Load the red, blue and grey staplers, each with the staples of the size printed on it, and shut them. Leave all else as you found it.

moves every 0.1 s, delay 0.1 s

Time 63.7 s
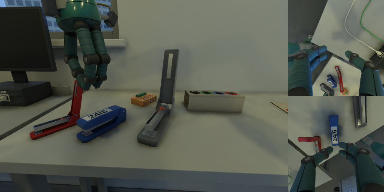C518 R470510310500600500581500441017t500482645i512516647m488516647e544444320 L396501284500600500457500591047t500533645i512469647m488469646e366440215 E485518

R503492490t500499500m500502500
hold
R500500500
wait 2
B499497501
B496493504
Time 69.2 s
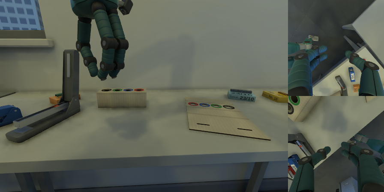C518 R480507312500600500578500437026t500478645i512521647m488521647e548439337 L383500247500600500430500571047t500533645i512469647m488469646e378440172 E466518

R549502526500517499500
R549502526500517499500
R550502526500516499500e554502480
R549502526500516499500
R548503526500517500500
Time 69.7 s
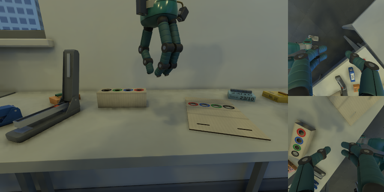C518 R507508327500600500554500416026t500478645i512521647m488521647e580442330 L383500247500600500430500571047t500533645i512469647m488469646e377440172 E466518

R549504526500517500500
R549504526500516499500
R548505526500516499500
R548506527500517499500
R549506527500517500500
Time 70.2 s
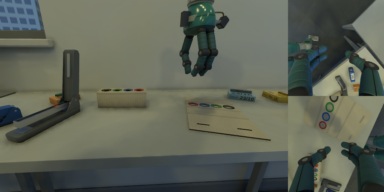C518 R534510341500600499525499403026t500478645i512521647m488521647e603445315 L383500247500600500430500571047t500533645i512469647m488469646e377440172 E466518

R549507526501516500500
R548508526501516499500
R548508527500517499500e513505484
R548509527500517500500
R548511527501516500500
